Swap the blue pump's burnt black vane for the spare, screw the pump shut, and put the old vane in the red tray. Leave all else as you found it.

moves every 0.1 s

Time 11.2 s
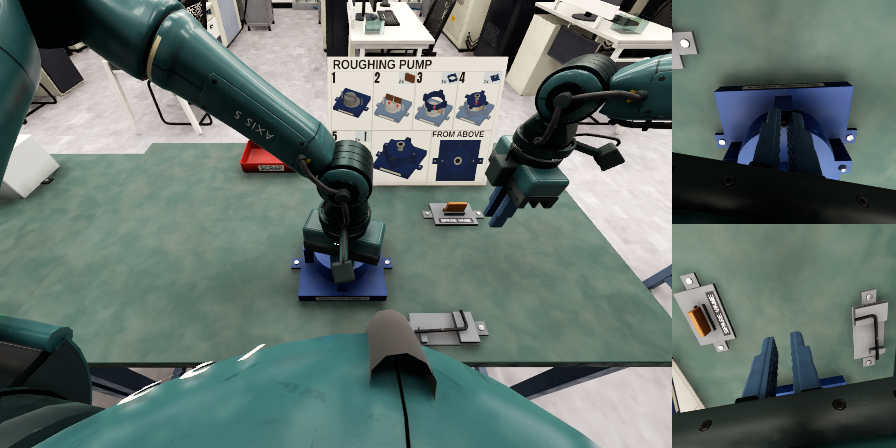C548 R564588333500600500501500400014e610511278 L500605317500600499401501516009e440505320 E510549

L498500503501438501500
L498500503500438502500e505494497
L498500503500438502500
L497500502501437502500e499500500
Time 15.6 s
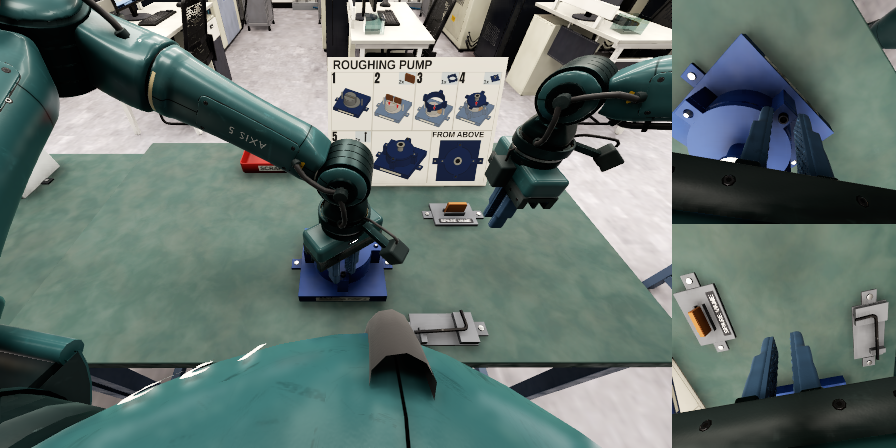C548 R564589333500600500501500400014e610511278 L500605317500600500412500453022e433517323 E510549

L500500500500561499500
L501499500500561499500
L500500500500560500500
L500501500500560500500e500503501
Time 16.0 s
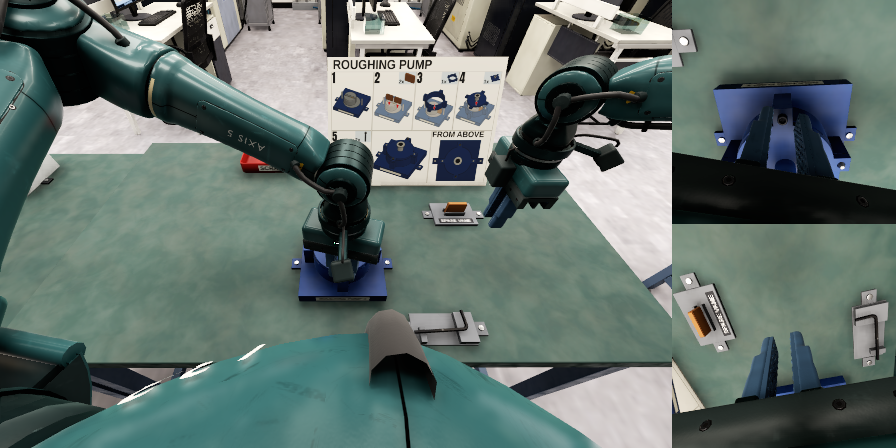C548 R564589333500600500501500400014e610511278 L500605317500600500407500537022e432519324 E510549

L500500500500561499500
L500500500500562499500
L500500500500557499478
L500500500500537500500e500501500
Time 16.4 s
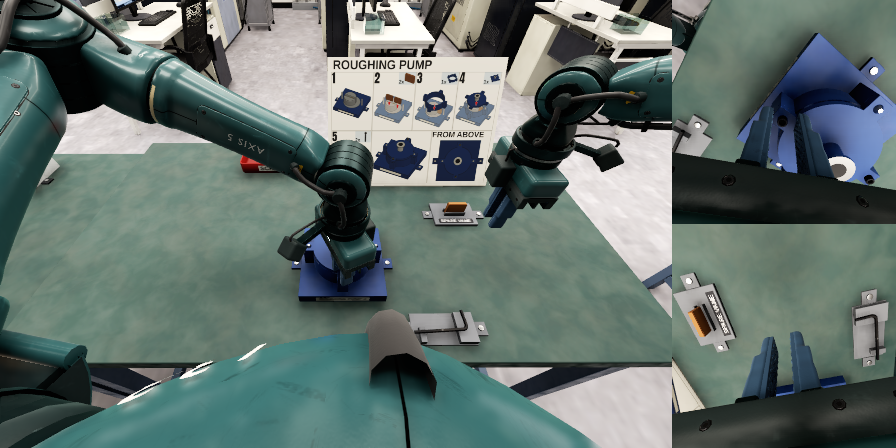C548 R564589333500600500501500400014e610511278 L500605317500600500467500594019e431521324 E510549

L500500500500517500500
hold
hold
hold
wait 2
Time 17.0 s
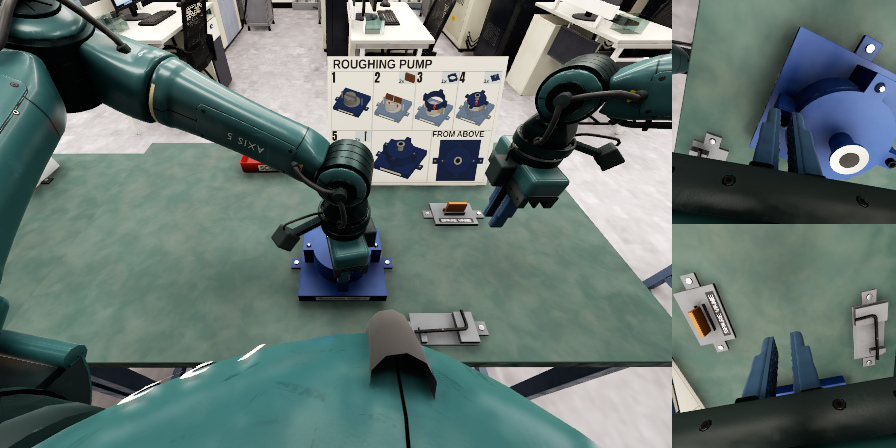C548 R564588333500600500501500400014e610511278 L500604317500600500481500598009e431521324 E510549

L500500501500475501500
L500500501500451501500
L500500501500439501500e502494499
L500500501501438501500
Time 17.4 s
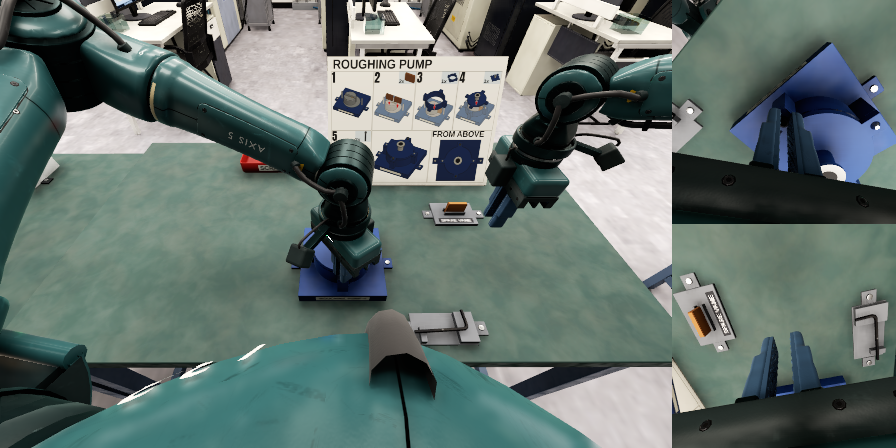C548 R564588333500600500501500400014e610511278 L500604317500600499433501574009e432520324 E510549

L499500502501438501500
L499500502501438501500e502494499
L499500502501438501500
L499500502500437501500
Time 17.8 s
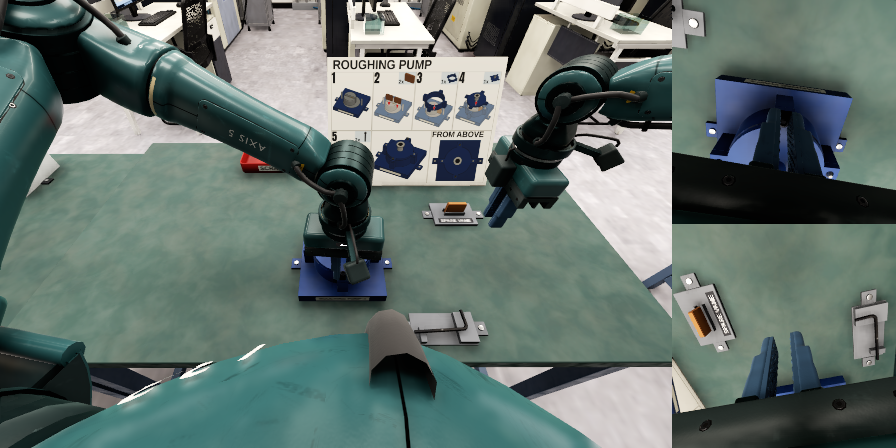C548 R564589333500600500501500400014e610511278 L500605317500600500400500497009e432518324 E510549

L498500502500438501500e503492498
L498500502500437502500
L498500502501438502500
L497500502501438502500
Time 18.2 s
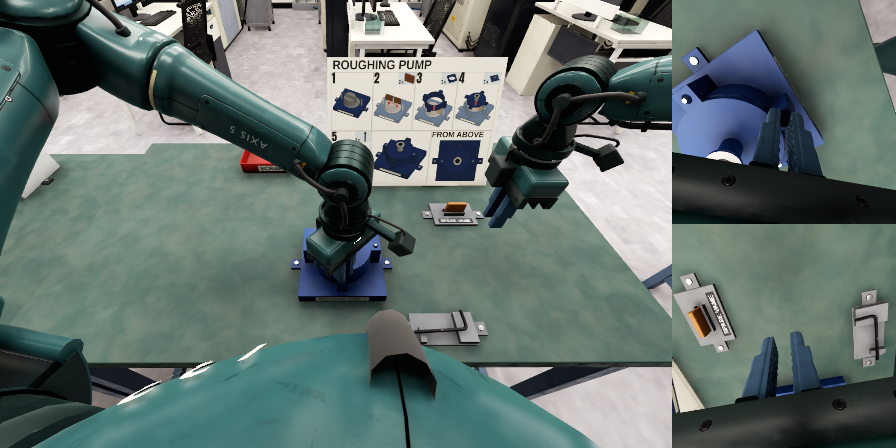C548 R564589333500600500501500400014e610511278 L501605317501600499439500421009e433516323 E510549

L497500502501438502500e504490497
L497500501500438502500
L497500501500439502500
L497500501500438502500e506489497
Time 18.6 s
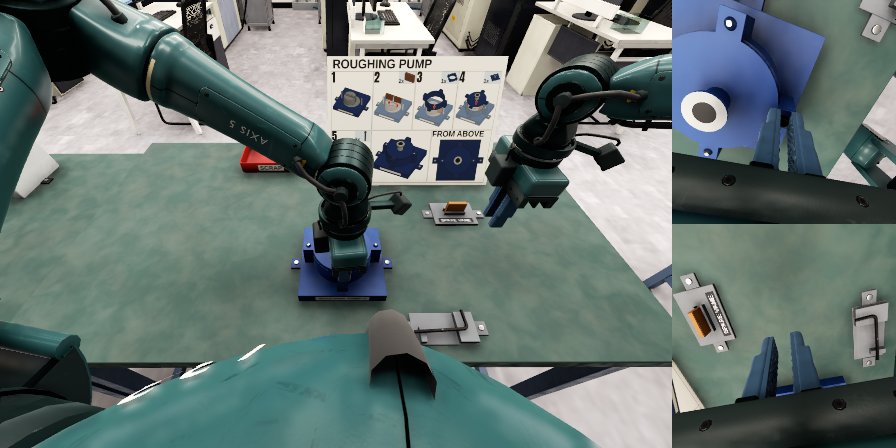C548 R564588333500600500501500400014e610511278 L501604317501600500511500401009e435512322 E510549

L497500501500438502500
L497500500500438502500
L498500500500438502500
L498500500500438502500e508489496
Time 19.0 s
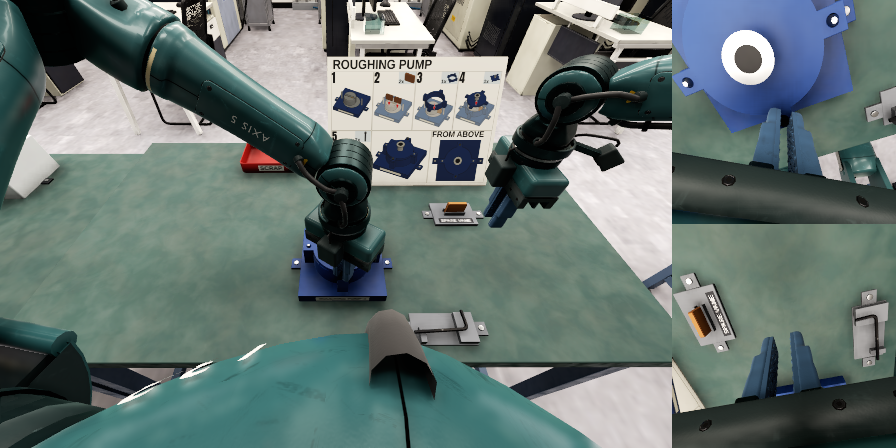C548 R564589333500600500501500400014e610511278 L501604317501600500582499443009e437509321 E510549

L498500500500437502500
L498500500500438502500
L498500500500438502500e511485493
L498500500500437502500
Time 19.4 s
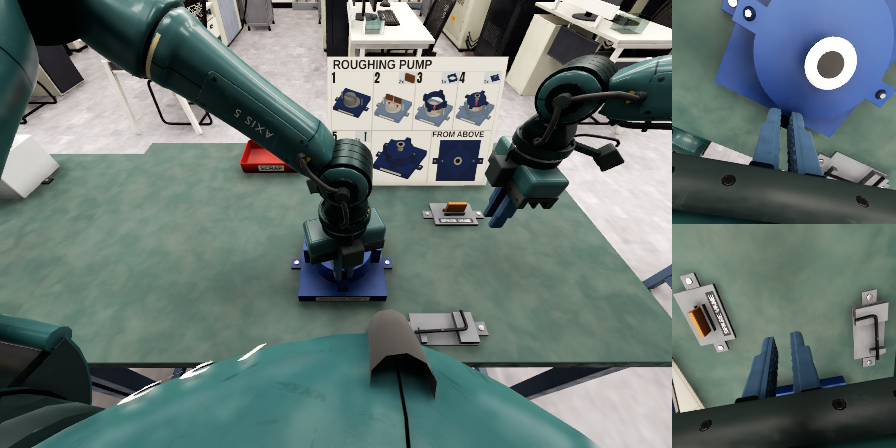C548 R564589333500600500501500400014e610511278 L501604317501600500593499538009e441504319 E510549

L498500501500437502500
L498500501500442501500
L498500501500462501500
hold
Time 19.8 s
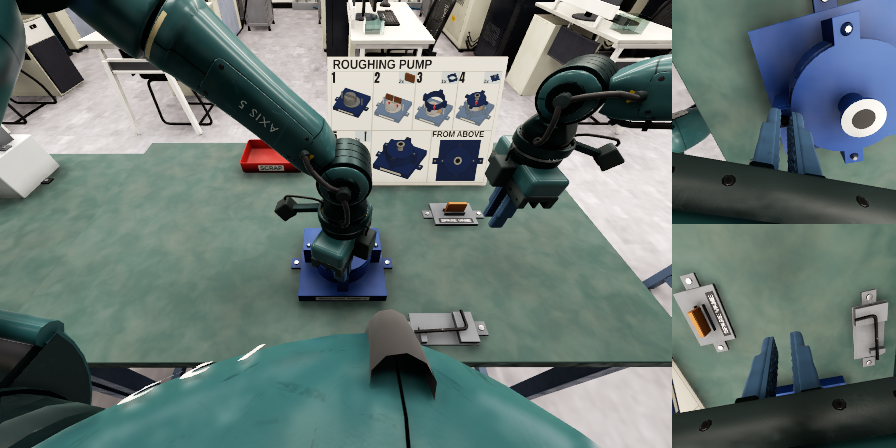C548 R564588333500600500501500400014e610511278 L500604317501600499542500591009e444499316 E510549

hold
L499500501501499501500
hold
hold
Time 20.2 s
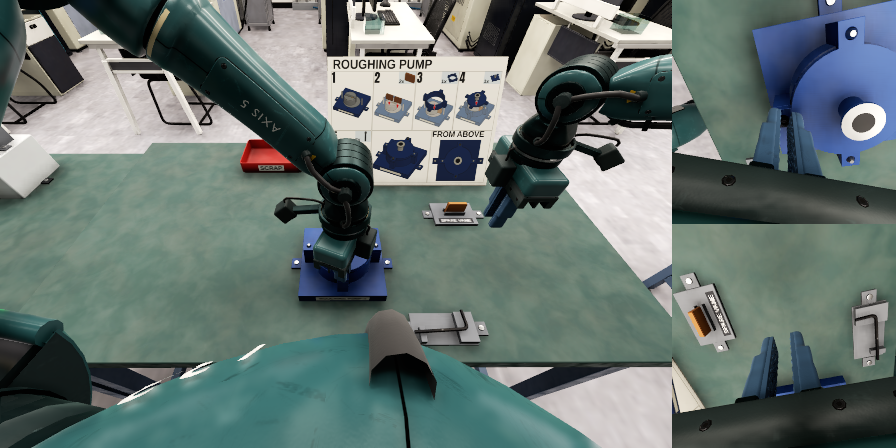C548 R564588333500600500501500400014e610511278 L500604317500600500540500592009e445498316 E510549

L499500501500502500513
L499500501500509500500
L499500500500528500500
L500500499500547500500
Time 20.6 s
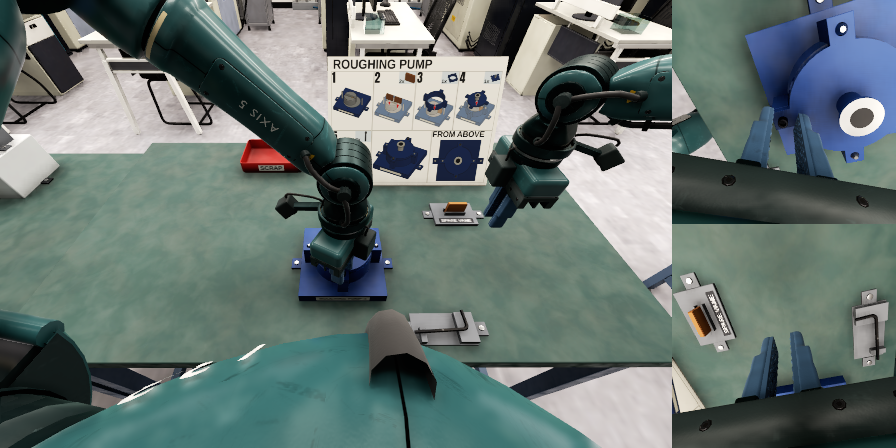C548 R564588333500600500501500400014e610511277 L500604317500600500555500583022e444500317 E510549

L500500499500558500500
L500500500500560499500
L500500500500560499500e491511505
L500500500500561499500
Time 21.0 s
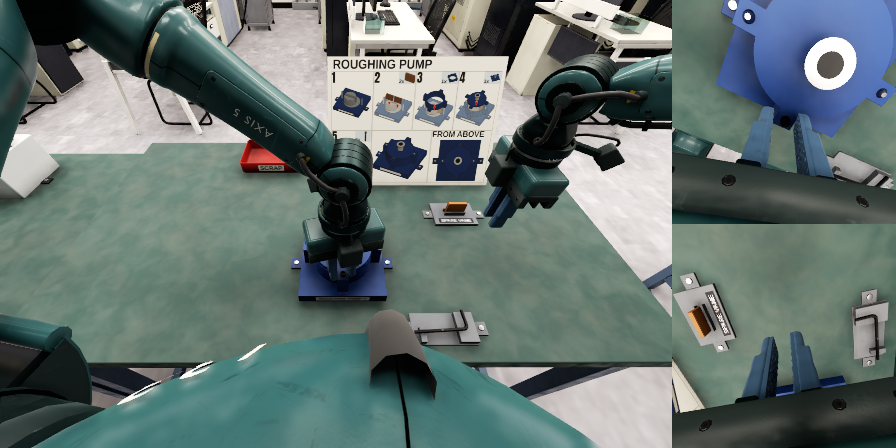C548 R564588333500600500501500400014e610511277 L500604317500600500599500514022e440505319 E510549

L500500500500560499500
L500500500500561499500e493510504
L500501500500560500500
L500500500500560500500
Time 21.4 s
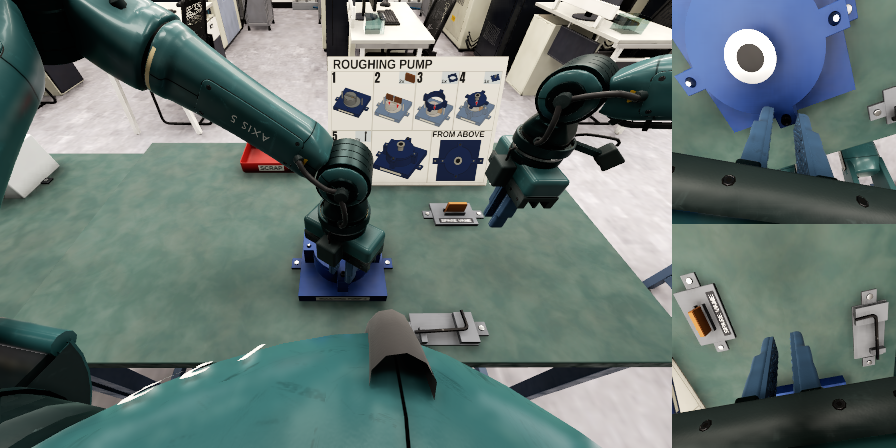C548 R564588333500600500501500400014e610511277 L500604317500600500575500434022e437509321 E510549

L500500500499560499500e495509503
L500500500499560499500
L500500500500561499500
L500500500500561499500
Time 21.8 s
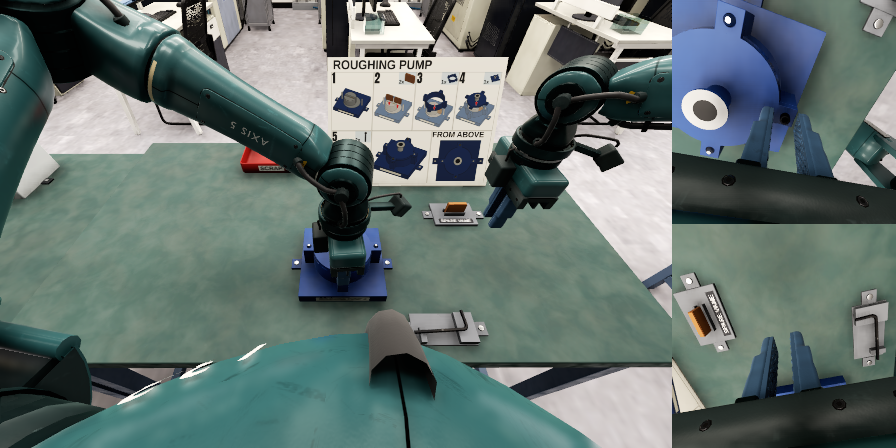C548 R564589333500600500501500400014e610511278 L500604317500600500498500400022e435513322 E510549

L500500500500560499500e497506501
L500501500500560499500
L500500500500560499500
L500500500500560500500e497506502
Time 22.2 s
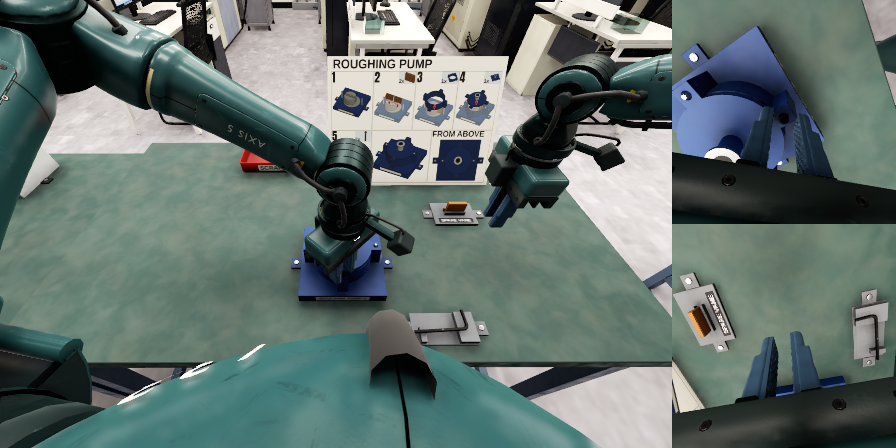C548 R564588333500600500501500400014e610511277 L500604317500600500423500436022e433516323 E510549

L500500500500561500500
L501500500499560499500e499504501
L500500500499560499500
L499500500500561499500
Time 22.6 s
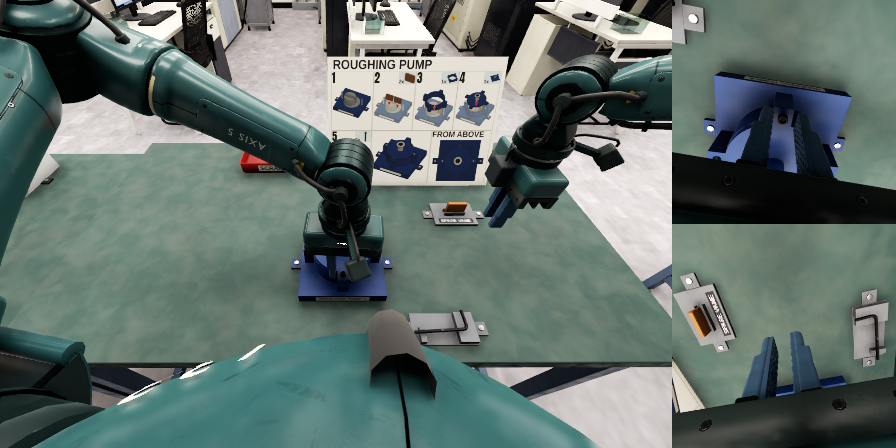C548 R564589333500600500501500400014e610511278 L500604317500600500401500517022e432518324 E510549

L500500500500561499500e498505501
L501500500500561499500
L500500500500561500500
L499501500500557500478e501502500
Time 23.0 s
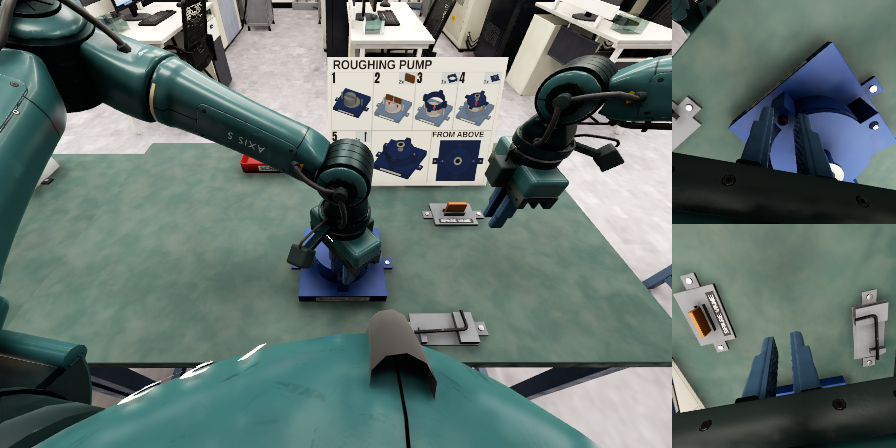C548 R564589333500600500501500400014e610511278 L500604317500600500449500586022e431521324 E510549

L500500500500537500500
L501500500500516499500
L500499501
hold
